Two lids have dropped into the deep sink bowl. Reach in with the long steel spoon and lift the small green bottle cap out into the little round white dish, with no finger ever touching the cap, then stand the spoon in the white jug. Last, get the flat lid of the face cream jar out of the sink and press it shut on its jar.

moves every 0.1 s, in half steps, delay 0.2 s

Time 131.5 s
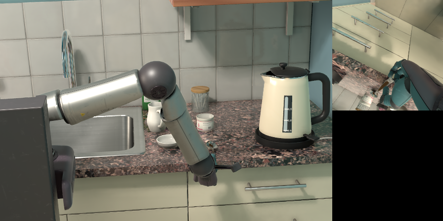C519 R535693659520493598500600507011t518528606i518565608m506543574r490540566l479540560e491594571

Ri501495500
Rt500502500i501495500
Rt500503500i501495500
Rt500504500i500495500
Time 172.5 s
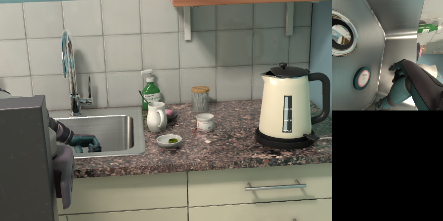C519 R426718724559571462554500584064t515493624i515601625m507544574r490540566l479539559e366632647

hold
hold
hold
hold
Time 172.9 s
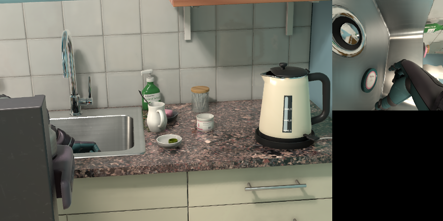C519 R426722724558572462554500584064t515493624i515601625m507544574r490540566l479539559e367634647

hold
R504498498
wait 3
R502514500
R502530500
R502542500
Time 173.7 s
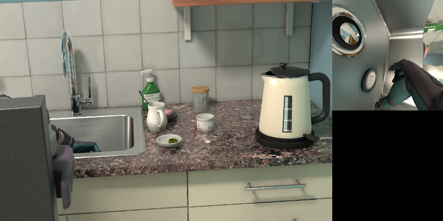C519 R427722725558572462554500584064t515493624i515601625m507544574r490540566l479539559e367634647

R500542498
R500536498
R500530498
R502528498
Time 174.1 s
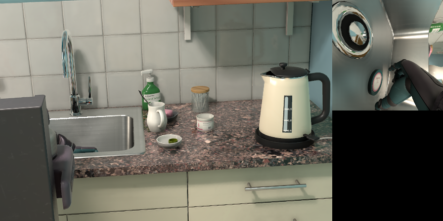C519 R426729725559572462554500584064t515493624i515601625m507544574r490540566l479539559e371640647

R502524498
R502516498
hold
hold
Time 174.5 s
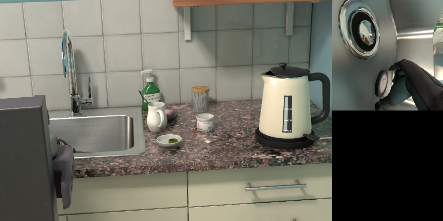C519 R426734725559572462554500584064t515493624i515601625m507544574r490540566l479539559e374644647

hold
Rt500506500i500494500
hold
Rt500505500i500495500
Rt500505500i500495500
Rt500505499i500495499
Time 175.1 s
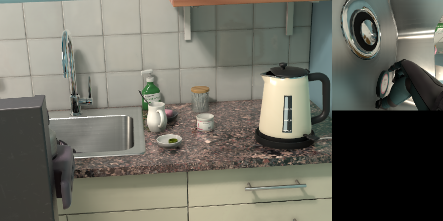C519 R426734725558572462554500584055t515499624i515594625m507544574r490540566l479539559e374644647

Rt500505498i500495498
Rt500505498i500497499
Rt500509502i500491502m500500498r500500499l500500499
Rt500516502i501481502m500500497r500500497l501500497
Rt500522501i501475500m500500497
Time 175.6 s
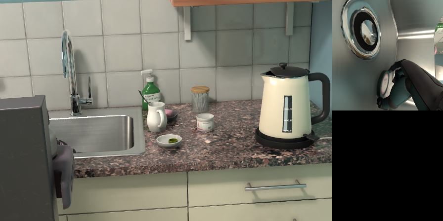C519 R426734725558572462554500584049t516504623i515592624m507544574r490540566l479539559e374644647

Rm500500497r500500497l501501497
Rt502524498m500500497r500500497l501500497
Rm500500497l500500498
Rm500500497r500500497l500500498
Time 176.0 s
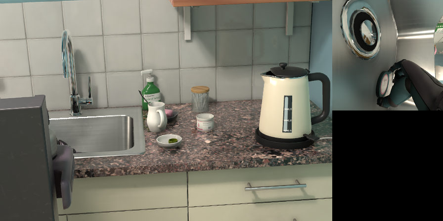C519 R426734725559572462554500584048t514503625i515589626m507544570r490540562l479540556e374644647

hold
Rt504523499m500500497r500501497l500501498
hold
Rm500500497l500501498
Rr499501499
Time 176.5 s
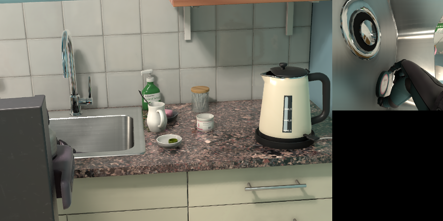C519 R426734725558572462554500584047t514504624i515589626m507544565r491541558l479540552e374644647

hold
Rm500501499r499501499l500501499
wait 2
R502482498t504523499r500501499
R502462498
R500442498t503521499
R500434496i501490498r500501500
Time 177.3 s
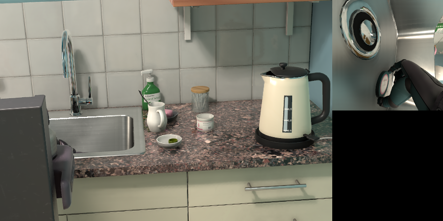C519 R426732725558572462554500584041t514508625i515584626m507545563r490542556l478542551e372642647

R500434498
R502446498
R502466498t499480497i499518493m500499511r500497510l501497509
R502482498t499481494
